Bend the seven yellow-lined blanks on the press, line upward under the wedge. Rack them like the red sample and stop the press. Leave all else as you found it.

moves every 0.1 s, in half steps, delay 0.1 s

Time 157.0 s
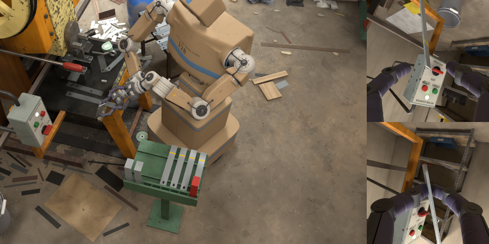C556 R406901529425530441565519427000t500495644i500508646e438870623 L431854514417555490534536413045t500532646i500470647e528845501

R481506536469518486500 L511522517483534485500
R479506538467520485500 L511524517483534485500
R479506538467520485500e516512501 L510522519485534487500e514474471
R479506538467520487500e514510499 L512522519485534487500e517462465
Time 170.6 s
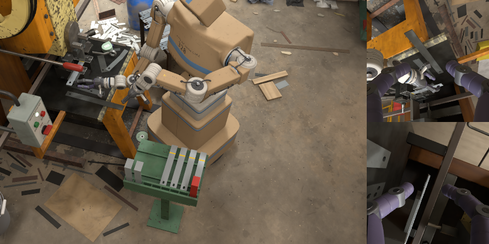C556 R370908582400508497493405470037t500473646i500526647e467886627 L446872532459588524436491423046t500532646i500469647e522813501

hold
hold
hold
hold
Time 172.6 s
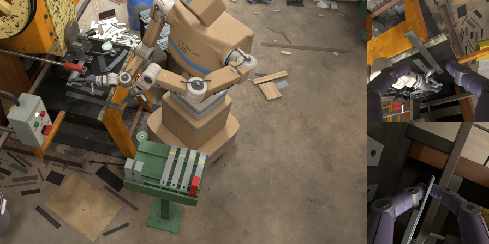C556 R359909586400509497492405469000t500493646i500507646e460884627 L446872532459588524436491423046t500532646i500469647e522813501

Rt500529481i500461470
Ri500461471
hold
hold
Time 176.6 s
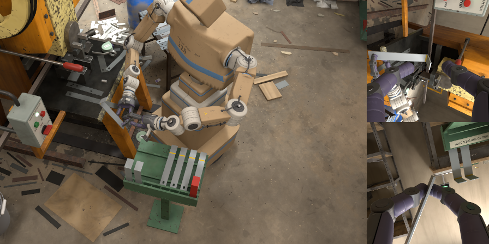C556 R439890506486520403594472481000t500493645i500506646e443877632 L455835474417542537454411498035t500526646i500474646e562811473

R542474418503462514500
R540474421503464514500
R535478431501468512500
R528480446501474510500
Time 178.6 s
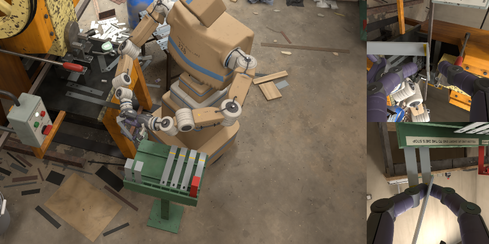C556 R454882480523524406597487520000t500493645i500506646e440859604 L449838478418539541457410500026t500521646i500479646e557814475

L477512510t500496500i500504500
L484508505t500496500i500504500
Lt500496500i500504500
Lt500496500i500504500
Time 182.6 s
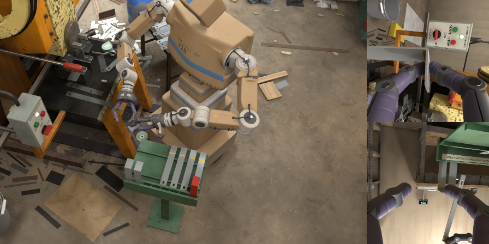C556 R440883508490536407600504491042t500470646i500529646e432866629 L460842470405530494471405491000t500507645i500494646e577825470

R458520555514532519500e505508510 L540516475493460509500
R458518554512532519500e508508501 L538516475493462509500
R460520551512532519500 L538518473493462509500
R462520549511530517500 L538516471493462509500e535524507
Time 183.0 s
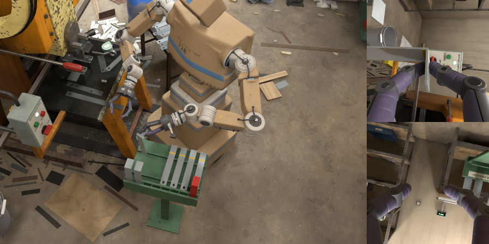C556 R431887520464541416593520470042t500470646i500529646e432867635 L469844464408522466480403489000t500507645i500494646e585831471

R465516541511526515500 L533516465493462507500
R468514533509522513500 L529518458493464507500
R475510518505516508500 L518518448494470506500
R481508512502510506500 L511516437496474504500
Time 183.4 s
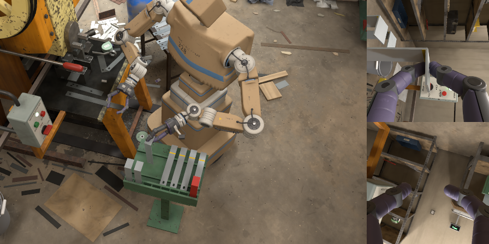C556 R426889529447542427584531457042t500470646i500529646e432867634 L477848455419516443488401490000t500507645i500494646e587837473

R486504503 L497512432496482504500
L489512433496490502500
L485510441498494502500
L484506455
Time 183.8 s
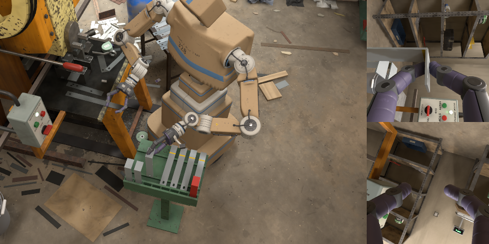C556 R424890530444542428583533454042t500470646i500529646e431866632 L477850441426513434491401491000t500507645i500494646e584840473

L487504469
L493504483
L495502492
hold
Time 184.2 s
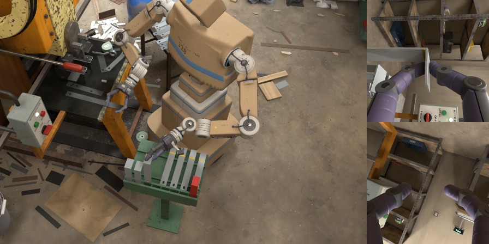C556 R424890530444542429583533454042t500470646i500529646e431866632 L475851435426512433492401491000t500507645i500494646e583840473

hold
hold
hold
hold
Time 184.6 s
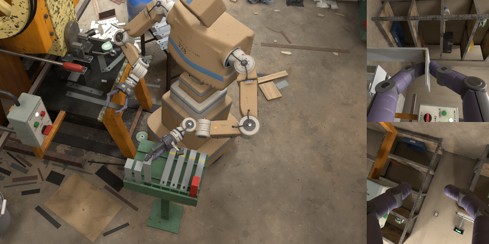C556 R424890530444542429583533454042t500470646i500529646e431866632 L475851435426512434492401491000t500507645i500494646e583840473

R492504497
hold
hold
R494502498
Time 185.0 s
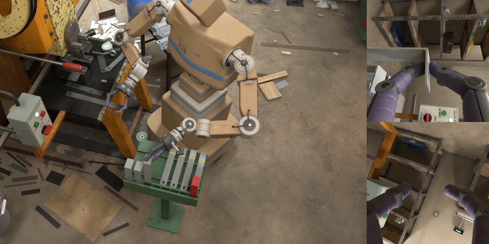C556 R424890529444542429583533454042t500470646i500529646e432866632 L475851435426512434492401491000t500507645i500494646e583840473

hold
hold
hold
hold
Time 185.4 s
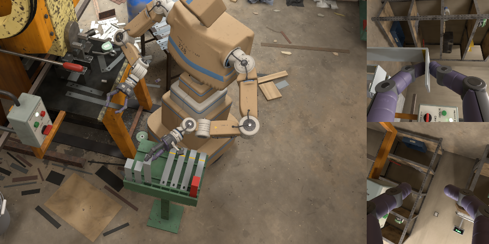C556 R424890529444542429583533454042t500470646i500529646e432866632 L475851435426512434492401491000t500507645i500494646e583840473

hold
hold
hold
hold
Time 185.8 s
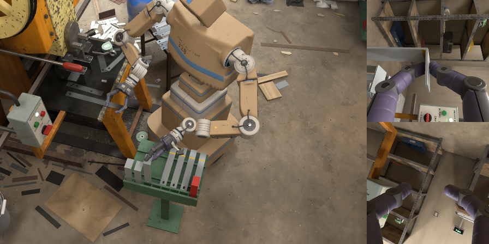C556 R424890529444542429583533454042t500470646i500529646e432866632 L475851435426512434492401491000t500507645i500494646e583840473

hold
hold
L494506500
L494510500500502500500
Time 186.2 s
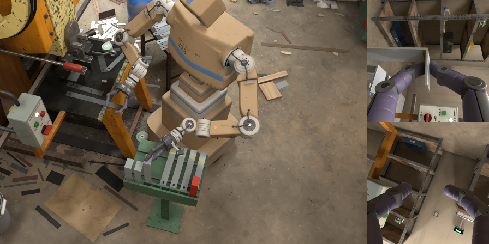C556 R424890529444542429583533454042t500470646i500529646e432866632 L475851435426512434492401491000t500507645i500494646e583840473

L494520500
L496530500500502500500
L496538500
L496544502
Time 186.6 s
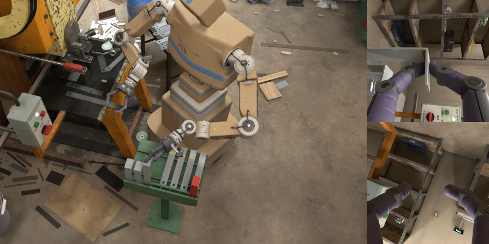C556 R424890529444542429583533454042t500470646i500529646e432866632 L475856435425512435492401491000t500507645i500494646e583841474

L496554502
L496560500
L498560500
L498550502
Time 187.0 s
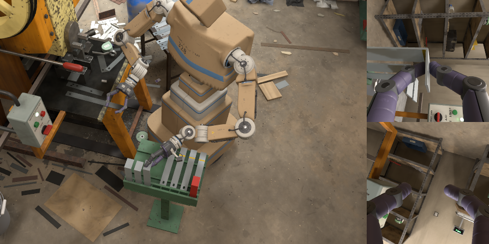C556 R424890529444542429583533454042t500470646i500529646e432866632 L474866435425512435492401491000t500507645i500494646e581847476

L498536504
L498522504
L498510500
hold
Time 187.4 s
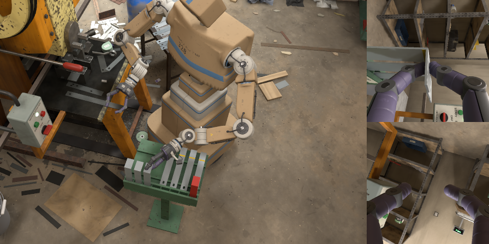C556 R424890529444542429583533454042t500470646i500529646e432866632 L475873435425512435492401491000t500507645i500494646e580850478

hold
hold
hold
hold
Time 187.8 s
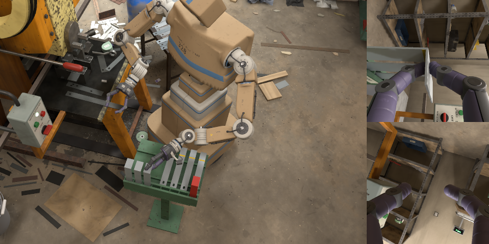C556 R424890529444542429583533454042t500470646i500529646e432866632 L475873435425512435492401491000t500507645i500494646e580850478

L498500502
hold
hold
L498502500
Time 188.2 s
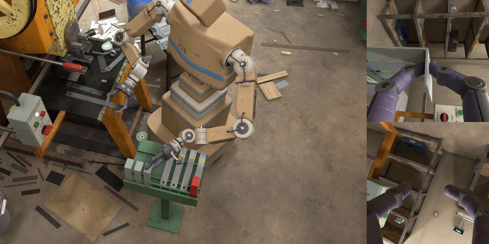C556 R424890529444542429583533454042t500470646i500529646e432866632 L475873435425512435492401491000t500507645i500494646e580850478

hold
hold
L498504500t500476485i500535475
Lt500488494i500517491
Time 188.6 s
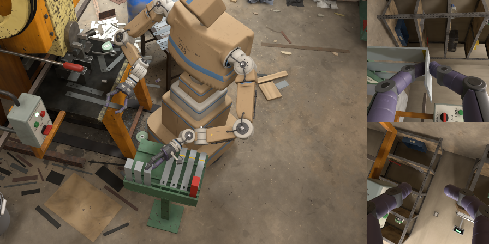C556 R424890529444542429583533454042t500470646i500529646e432866632 L475873435425512435492401491000t500507645i500494646e580850478

Lt500501500i500500501
L498502502t500503500i500498500
L502502506t500504500i500497500
L509500511t500513500i500486499
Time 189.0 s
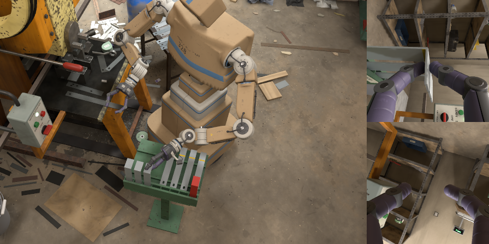C556 R424890529444542429583533454042t500470646i500529646e432866632 L475873435425512435492401491001t500509645i500492647e580851478

L522500522t500514501i500482499
L533500535500502500500i500486500
L544504551498504502500i500494501e554496502
L553514566498508502500
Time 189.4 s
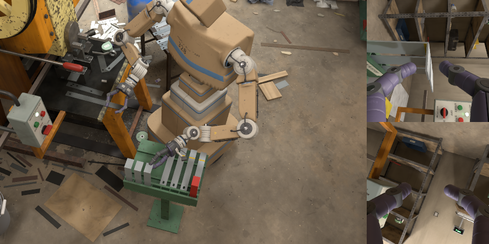C556 R424890529444541428583533454042t500470646i500529646e432866632 L481873441425512435492401491031t500523646i500476646e585851478

L554526576496512504500
L555536582494514506500
L553544586494516506500
L551550590494516506500
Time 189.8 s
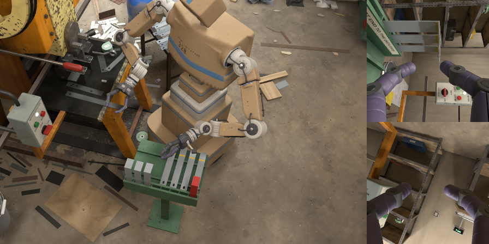C556 R424890529444541428583533454042t500470646i500529646e432866632 L493878458419508442494400494031t500524646i500476647e595853480

L551552590494518506500
L547548585494518506500e540518527
L542544575494516506500e532514524
L531536562494512506500e530516526
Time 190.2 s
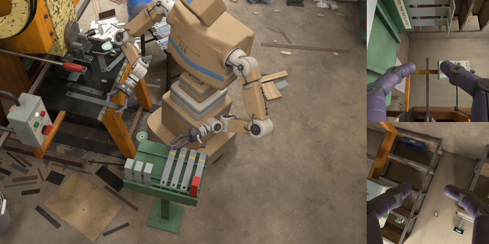C556 R424890529444541428583533454042t500470646i500529646e432866632 L503887474413504451497400497031t500524646i500476647e603860487

L522526544496508504500e530512524
L512516525498506502500e525504516
L505508512
hold
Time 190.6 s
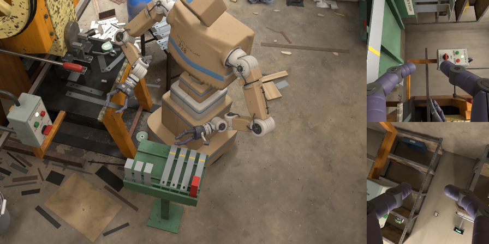C556 R424890529444542429583533454042t500470646i500529646e432866632 L509892484409500458500400500031t500524646i500476647e607863491

hold
L496502500
hold
hold
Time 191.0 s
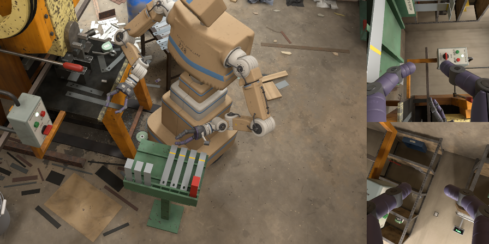C556 R424890529444542429583533454042t500470646i500529646e432866632 L509892485409499458501400500031t500524646i500476647e607863492

hold
hold
hold
hold
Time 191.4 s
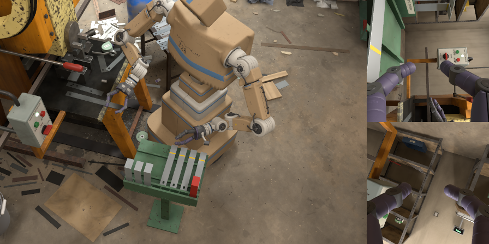C556 R424890529444542429583533454042t500470646i500529646e432866632 L509892485409499458501400500031t500524646i500476647e607863492

hold
hold
hold
hold
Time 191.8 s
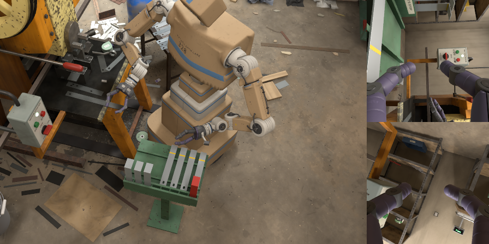C556 R424890529444542429583533454042t500470646i500529646e432866632 L509892485409499458501400500031t500524646i500476647e607863492

hold
hold
hold
hold
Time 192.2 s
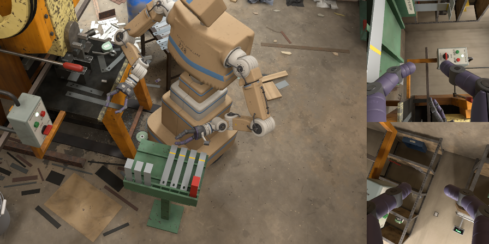C556 R424890529444542429583533454042t500470646i500529646e432866632 L509892485409499458501400500031t500524646i500476647e607863492

hold
hold
hold
R492504499
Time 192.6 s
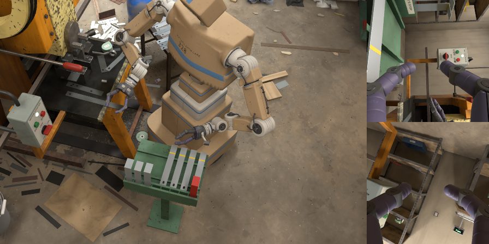C556 R424890529444542429583533454042t500470646i500529646e432866632 L509892485409499458501400500031t500524646i500476647e607863492

hold
hold
hold
hold
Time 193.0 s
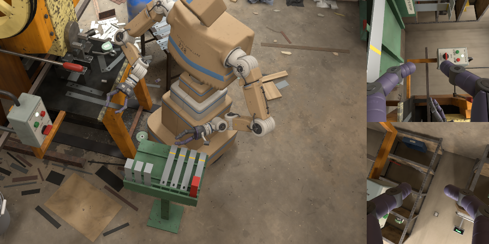C556 R424890529444542429583533454042t500470646i500529646e432866632 L509892485409499458501400500031t500524646i500476647e607863492

hold
hold
hold
hold
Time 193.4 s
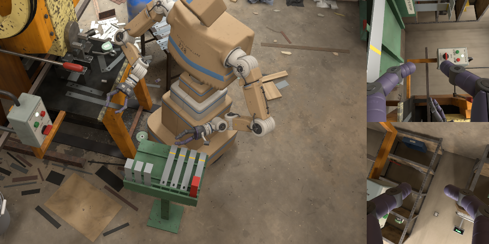C556 R424890529444542429583533454042t500470646i500529646e432866632 L509892485409499458501400500031t500524646i500476647e607863492

L499508510
L500518524e513512517
L503536538e515526531
L504550544502500498500e509532539
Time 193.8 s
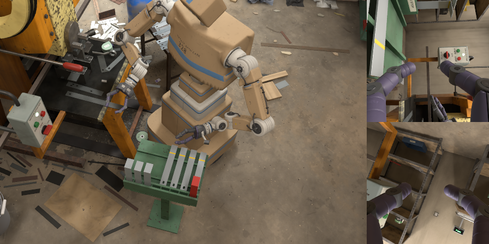C556 R424890529444542429583533454042t500470646i500529646e432866632 L509895488409499458501400500031t500524646i500476647e607865493

L503562538e507534544
L502570526e504536546
L499566510500492500500e498538550
L494554498500482498500e492538557
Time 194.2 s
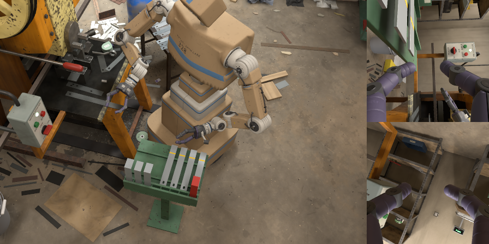C556 R424890530444542429583533454042t500470646i500529646e432866632 L510908494409500458500400500031t500524646i500476647e607873503

L489534483502476498500e490534555
L485518467502472498500e489526543
L480508455500472498500
L478502452500474498500
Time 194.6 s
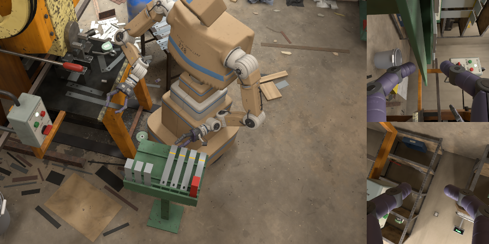C556 R424890530444542429583533454042t500470646i500529646e432866632 L509914490417501444500400499031t500524646i500476647e603881514

L480502455502480498500
L483506465502484498500
L490514481
L493522493
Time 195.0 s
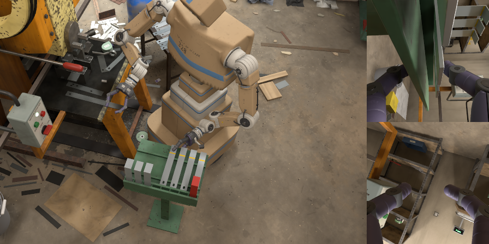C556 R424890529444542429583533454042t500470646i500529646e432866632 L505915480427501432499400499031t500524646i500476647e597884517

L498524498500500500500
L498520500
L498514502
L498508504t500496499
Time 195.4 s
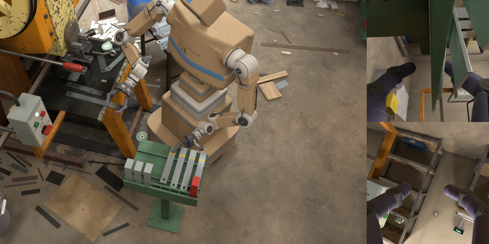C556 R424890529444542429583533454042t500470646i500529646e432866632 L505919480427501432500400499035t500528647i500476647e595885519

L501506514t500494499
L504508524
L507508536t500492499
L509510543t500492498e521506534
